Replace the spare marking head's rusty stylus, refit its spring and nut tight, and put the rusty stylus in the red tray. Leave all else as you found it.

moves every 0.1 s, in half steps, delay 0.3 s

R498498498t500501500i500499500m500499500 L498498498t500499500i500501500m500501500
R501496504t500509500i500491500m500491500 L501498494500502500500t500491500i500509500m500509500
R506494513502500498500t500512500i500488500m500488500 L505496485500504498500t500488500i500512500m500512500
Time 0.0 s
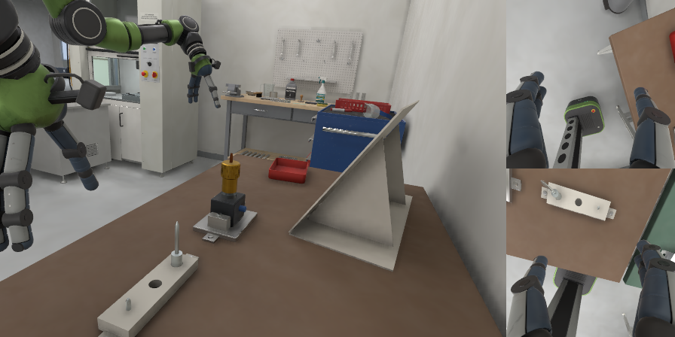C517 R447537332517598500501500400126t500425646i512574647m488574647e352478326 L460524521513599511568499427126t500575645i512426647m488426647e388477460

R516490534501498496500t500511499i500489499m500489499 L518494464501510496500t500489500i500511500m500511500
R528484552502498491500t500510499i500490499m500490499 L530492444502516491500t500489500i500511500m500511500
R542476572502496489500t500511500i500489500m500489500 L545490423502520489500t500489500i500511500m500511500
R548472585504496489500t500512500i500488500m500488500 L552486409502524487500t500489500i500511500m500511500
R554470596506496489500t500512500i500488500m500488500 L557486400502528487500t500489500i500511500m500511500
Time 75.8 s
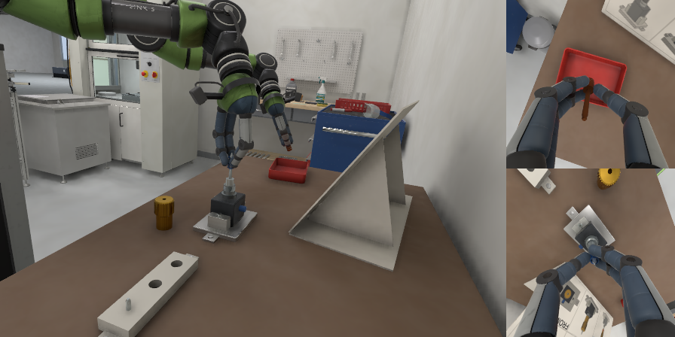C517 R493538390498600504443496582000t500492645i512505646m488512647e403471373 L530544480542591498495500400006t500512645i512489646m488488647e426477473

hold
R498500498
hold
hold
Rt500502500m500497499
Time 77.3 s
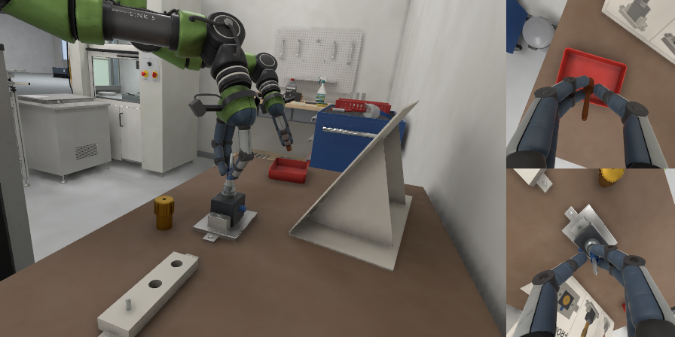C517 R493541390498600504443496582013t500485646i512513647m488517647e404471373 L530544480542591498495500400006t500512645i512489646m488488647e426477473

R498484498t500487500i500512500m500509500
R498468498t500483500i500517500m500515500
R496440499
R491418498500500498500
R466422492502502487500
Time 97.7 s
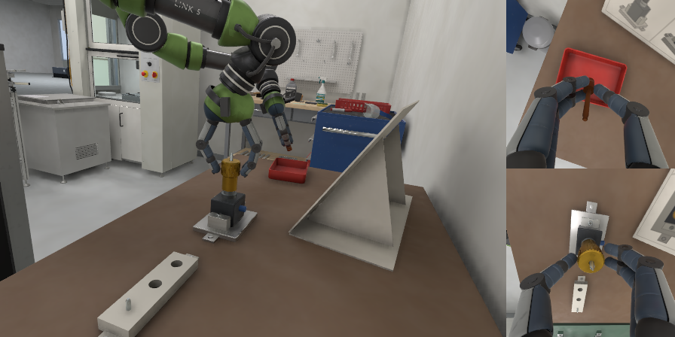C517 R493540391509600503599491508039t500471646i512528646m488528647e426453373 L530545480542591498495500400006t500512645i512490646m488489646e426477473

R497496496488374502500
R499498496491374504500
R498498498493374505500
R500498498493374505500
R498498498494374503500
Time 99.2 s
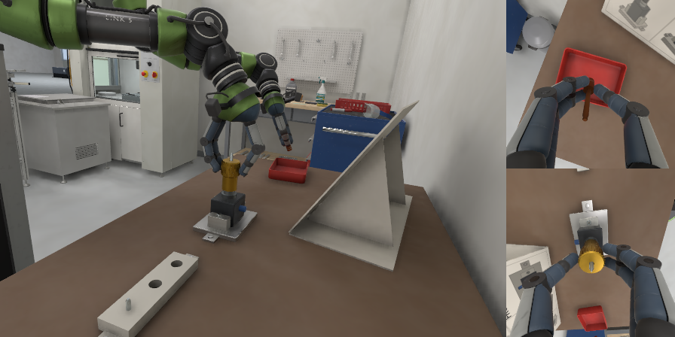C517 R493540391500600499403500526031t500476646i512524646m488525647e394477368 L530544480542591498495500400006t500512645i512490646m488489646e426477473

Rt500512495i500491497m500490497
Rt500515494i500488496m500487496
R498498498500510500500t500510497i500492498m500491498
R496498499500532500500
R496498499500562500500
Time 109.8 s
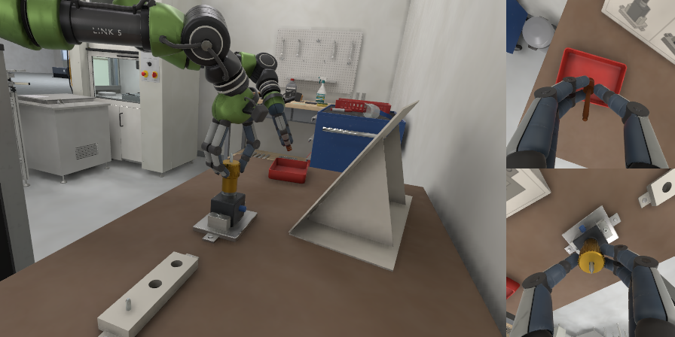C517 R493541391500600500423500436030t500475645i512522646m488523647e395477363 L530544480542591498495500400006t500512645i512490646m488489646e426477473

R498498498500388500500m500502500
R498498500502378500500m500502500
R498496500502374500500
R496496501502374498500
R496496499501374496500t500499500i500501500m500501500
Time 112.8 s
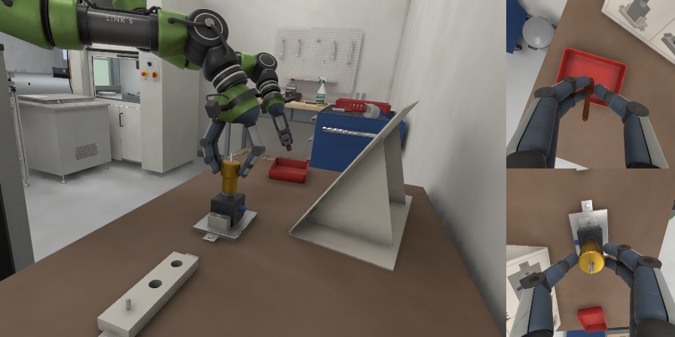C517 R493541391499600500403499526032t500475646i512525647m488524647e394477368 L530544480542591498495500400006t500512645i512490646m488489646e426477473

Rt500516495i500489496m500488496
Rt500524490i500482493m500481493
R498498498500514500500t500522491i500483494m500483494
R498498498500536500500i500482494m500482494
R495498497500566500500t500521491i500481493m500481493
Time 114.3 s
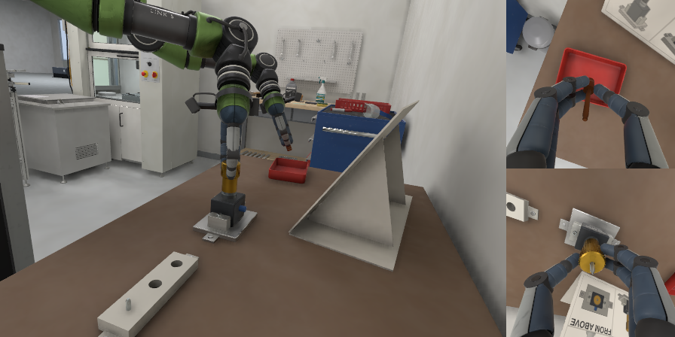C517 R493541391503600501509499600026t500478645i512522646m488522646e414462378 L530544480542591498495500400006t500512645i512490646m488489646e426477473

R496498499511628496500
R496496501512628498500 Li500502500m500506497
R498496500512626500500
R498498500513626502500
R500496500513626504500 Lt500497499i500502499m500505498
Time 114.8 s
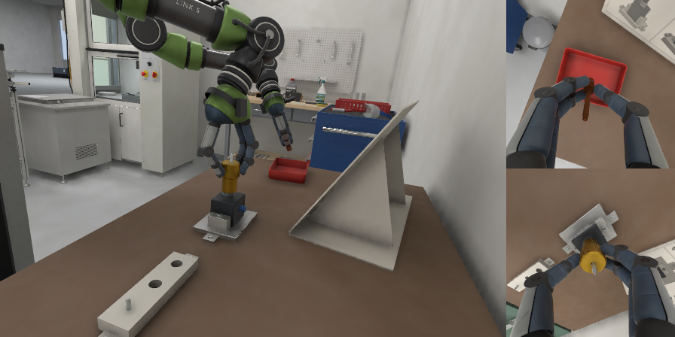C517 R492541391508600501582493557026t500479644i512523647m488522647e424454377 L530544480542591498495500400006t500512645i512490646m488489646e426477473

R502496500511628504500 Lm500504499
R502498500509628506500
R502496500507618507500
R502496498507598505500 Lm500504498
R502496498505576503500
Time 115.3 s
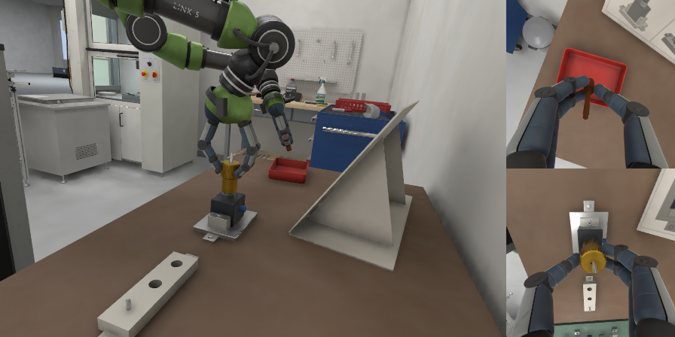C517 R492541392505600500590495456026t500479644i512523647m488522647e425455369 L530544480542591498495500400007t500513645i512489647m488489646e426477473

R500496498504558501500
R500496498504548501500
R500496498502542500500
R500496498502542500500
R500498498502540500500
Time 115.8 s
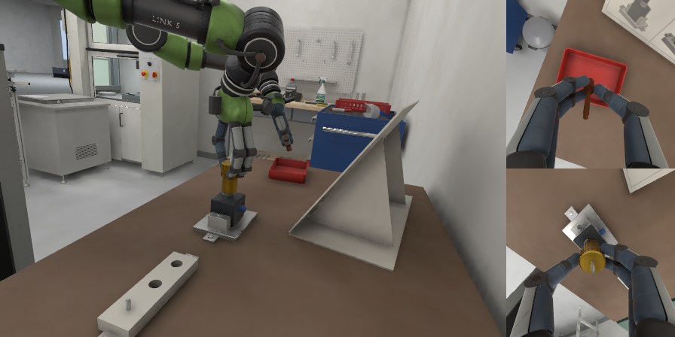C517 R493541392501600500554499416026t500479644i512522647m488522646e419462365 L530545480542591498495500400007t500513645i512489647m488489646e426477473

R500498498502540500500
R499496496502540500500
R499496496502542500500
R499496496502542500500
R500496498502538498500
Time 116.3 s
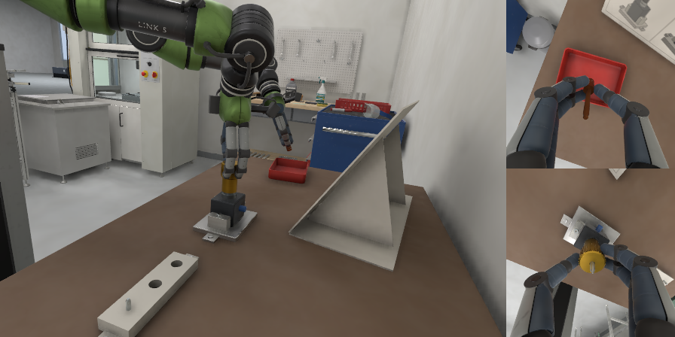C517 R493541392500600500523500403026t500478645i512522647m488522646e413467364 L530545480542591498495500400007t500513645i512489647m488489646e426477473

R498496498502528498500
R498496498502520498500
R500496498502516498500
R498496498502516498500
R496498499500500500500
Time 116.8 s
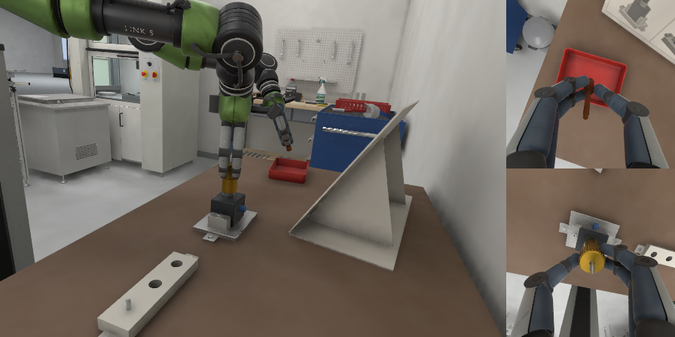C517 R493541392499600500499500400026t500478645i512522647m488522646e408470363 L530544480542591498495500400007t500513645i512489647m488489646e426477473

hold
hold
hold
hold
R496498499500500500500
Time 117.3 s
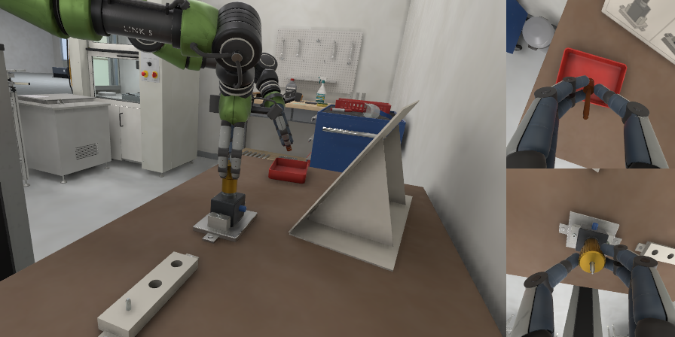C517 R493541392499600499499499400026t500478645i512522647m488522646e408470363 L530545480542591498495500400007t500513645i512489647m488489646e426477473

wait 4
Rt500512496i500489497m500489497
Rt500501500i500499500m500499500
Rt500499500i500501500m500501500
Rt500498500i500503500m500503500
Rt500497500i500503500m500504500
Rt500496500i500504500m500505500
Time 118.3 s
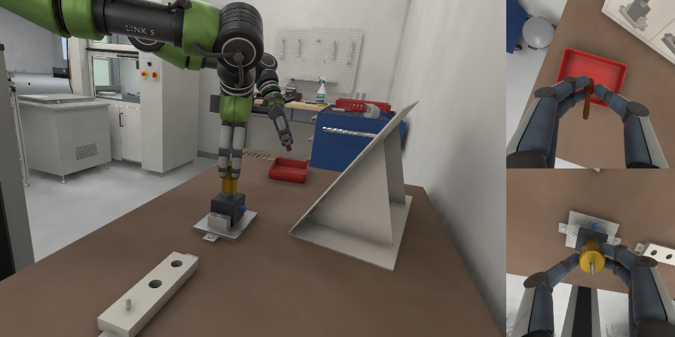C517 R493541392498600499499499400029t500477645i512523647m488523647e409469363 L530545480542591498495500400007t500513645i512489647m488489646e426477473

Rt500496500i500504500
Ri500502500
hold
hold
R498490498t500494501i500506500m500505500 L498498498500500498500
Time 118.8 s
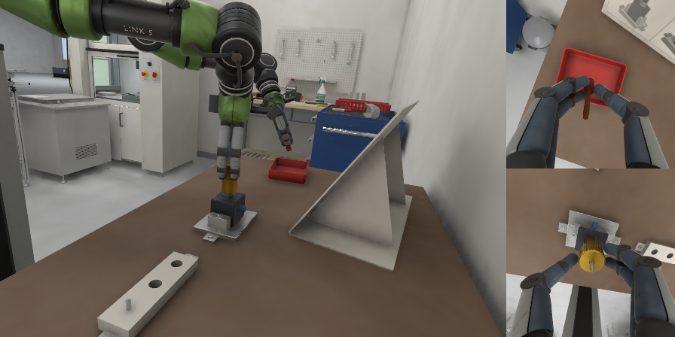C517 R492541392499600499499499400039t500472645i512528647m488528647e408470363 L530544480542591498495500400007t500513645i512489647m488489646e426477473

R498480498502502498500 L500500498499500494500m500503499
R498458498t500495500 L502502498500500488500
R498434498 L506506497501500482500
R487420496503500493500 L509510496499500474500
R468424490505500483500m500501500 L511512496499500470500
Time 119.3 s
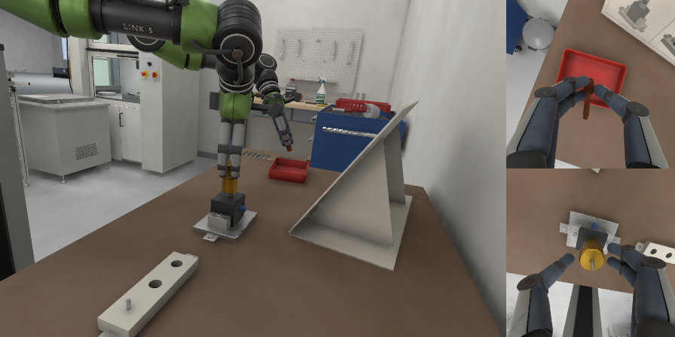C517 R493538392499600500498500400050t500466646i512533647m488533647e407470363 L531545480545589498495500400007t500513645i512489647m488489646e426477473

R448440485507500472500 L511514496498500468500
R435454479510500466500 L511514494498500468500i500503499
R431464478511500461500 L511514494498500468500
R431468478511500459500 L509512496499498472500
R438472481510500464500 L508510497500498476500
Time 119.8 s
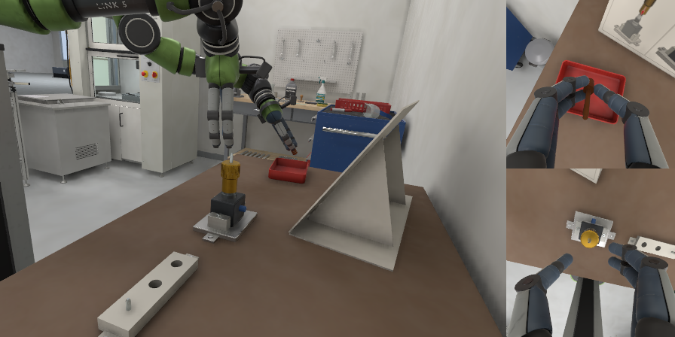C517 R486523390514599504498504400052t500465645i512534647m488534647e392478360 L534548480563578497495500400007t500513645i512489647m488489646e421479472

R448476485509500470500 L506508497501500482500t500496499m500504499
R463484488506500479500 L504506497500500488500
R476490492504500487500 L504502499501500492500
R487494494503500493500
R493496497501500496500
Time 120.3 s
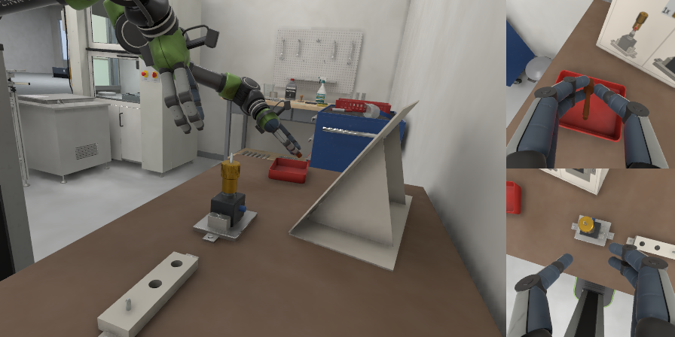C517 R475517387538592511500511401052t500465645i512534647m488534647e368484357 L537550479575566497495500400007t500513645i512489647m488489646e420479472

L498498498i500504498
hold
Lt500495498
hold
hold
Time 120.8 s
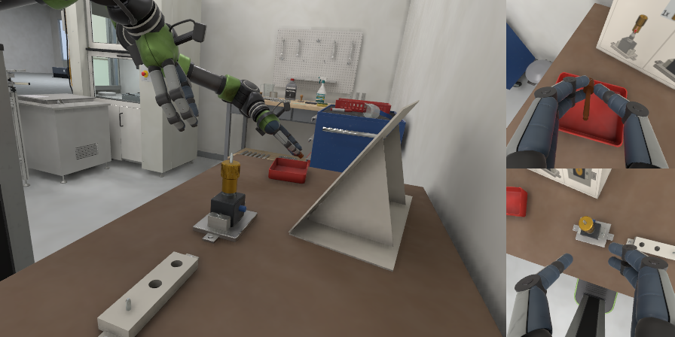C517 R473517386542590511501512401052t500465645i512534647m488534647e365485357 L537551479576565497496500400006t500513645i512490646m488489647e421479472

hold
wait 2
L498506498500500498500
L498518498
L498536498
L498548498
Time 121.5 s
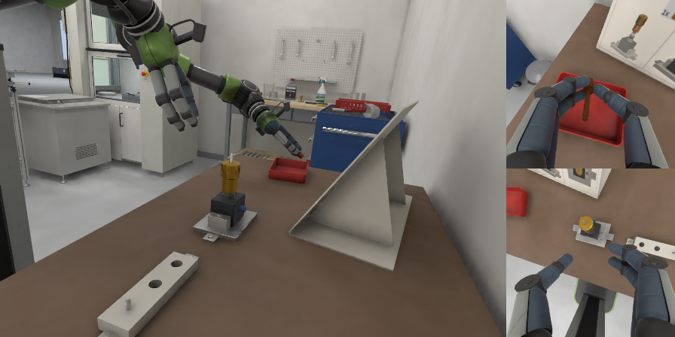C517 R473517386542590511501512401052t500465645i512534647m488534647e365485357 L537551479576564497496500400006t500512645i512490646m488489647e421479472

L500546498
L498538498
L498526498
L496516499
L496508499
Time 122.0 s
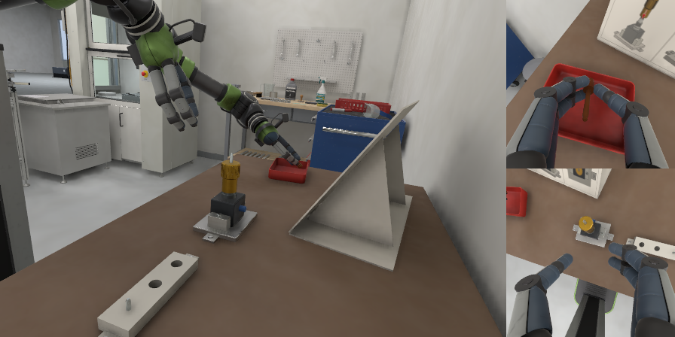C517 R473517386542590511501512401052t500465645i512534647m488534647e365485357 L538560479577564497496500400006t500512645i512490646m488489647e427476475

hold
hold
hold
Lt500497499i500503499
Lt500499500i500501500m500501500
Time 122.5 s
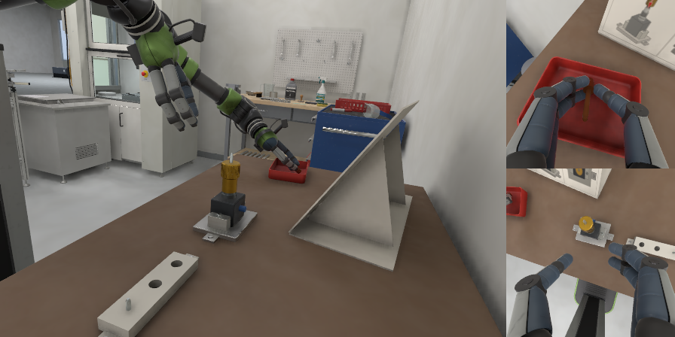C517 R473517386542590511501512401052t500465645i512534647m488534647e365485357 L537563479577564497496500400006t500512645i512490646m488489647e430475475

Lt500501500i500499500m500499500
Lt500502500i500498500m500498500
Lt500503500i500497500m500497500
Lt500504500i500495500m500495500
Lt500507500i500492500m500492500
Lm500494500
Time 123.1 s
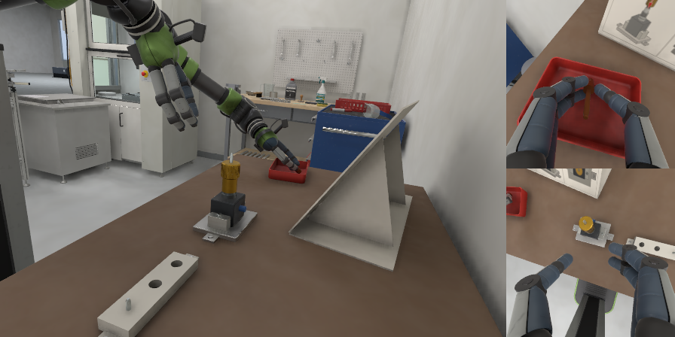C517 R473517386542590511501512401052t500465645i512534647m488534647e365485357 L537563479577564497496500400011t500515645i512488646m488486647e430475475

Li500495500
hold
L498496498
L496486499
L492474499
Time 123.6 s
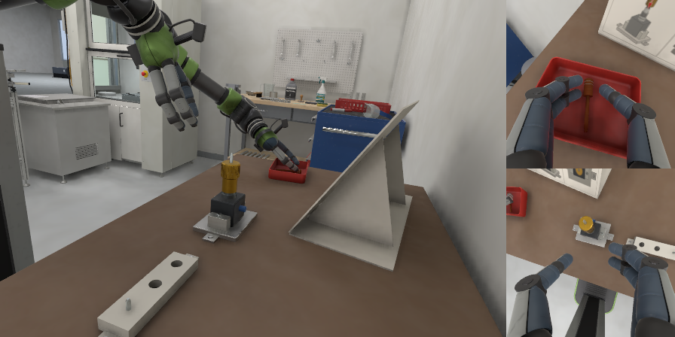C517 R473517386542590511501512401052t500465645i512534647m488534647e365485357 L537563479577564497496500400025t500521645i512480646m488479647e430475475

L484454501500500502500
L478436500501500504500t500505500i500496500m500496499
L469424500500500512500t500508500i500493500m500493499
L463418499500500522500m500494500
L457420500501500530500
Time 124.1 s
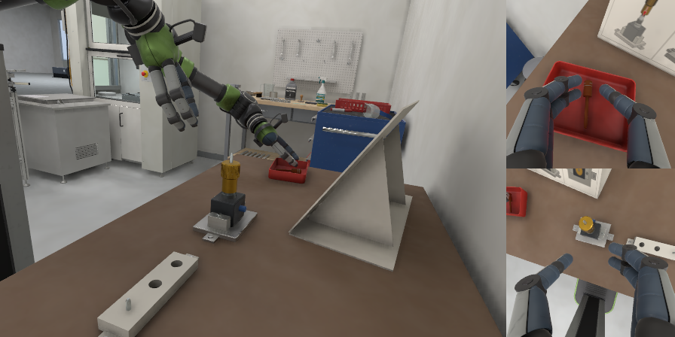C517 R473517386541590511501512401052t500465645i512534647m488534647e365485357 L536556479576565497496500400027t500523645i512478646m488478647e422479473

L456424502503500536500t500501500
L456428502501500540500m500499500
L458430502501500540500
L464442501502500534500
L469454500501500526500
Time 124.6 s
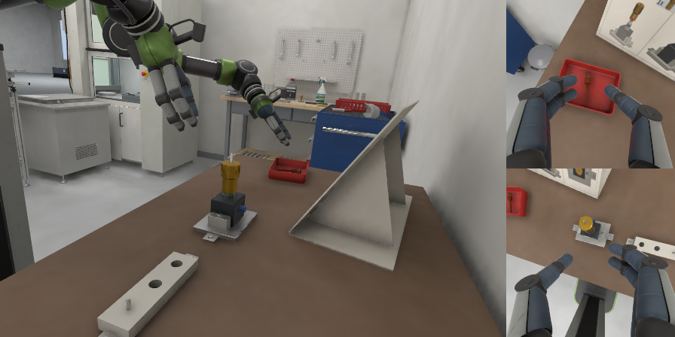C517 R473517386542590511501512401052t500465645i512534647m488534647e365485357 L527541479562578497495500400040t500529645i512472646m488473647e414482470

L480468500501500516500
L487480498500500510500
L494490499
hold
hold
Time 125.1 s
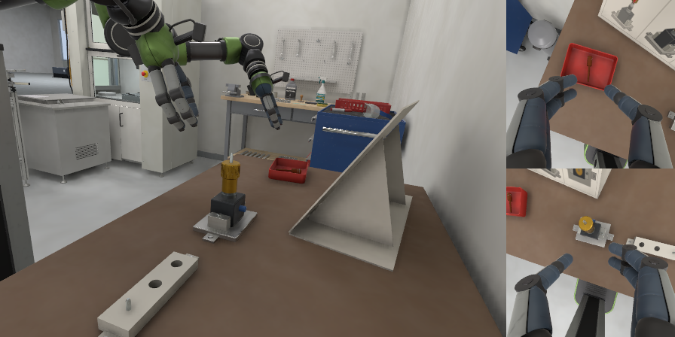C517 R473517386542590511501512401052t500465645i512534647m488534647e365485357 L520531479544590498496500400040t500529645i512472646m488472647e415481470

hold
hold
hold
hold
hold
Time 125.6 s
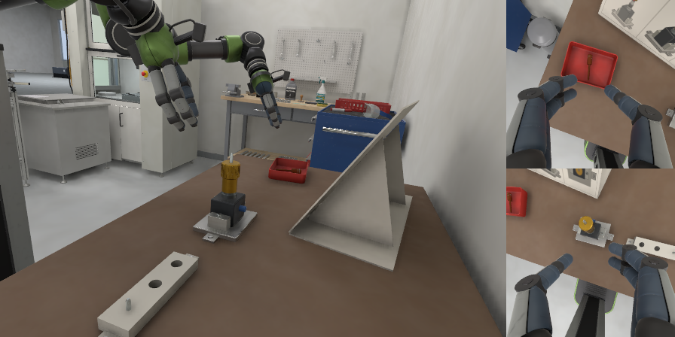C517 R473517386542590511501512401052t500465645i512534647m488534647e365485357 L520530480543590498496500400040t500529645i512472646m488472647e415481470

hold
hold
hold
hold
hold
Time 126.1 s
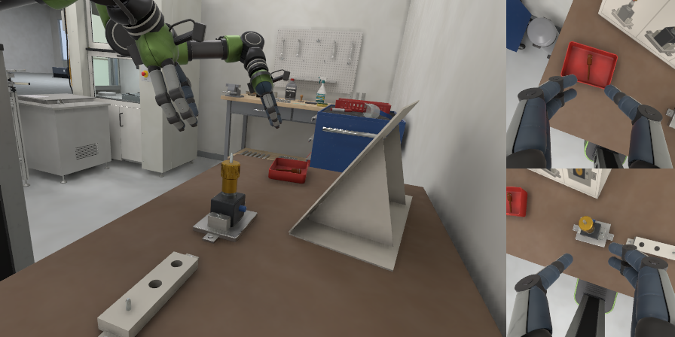C517 R473517386542590511501512401052t500465645i512534647m488534647e365485357 L520530480543590498496500400040t500529645i512472646m488472647e415481470

done
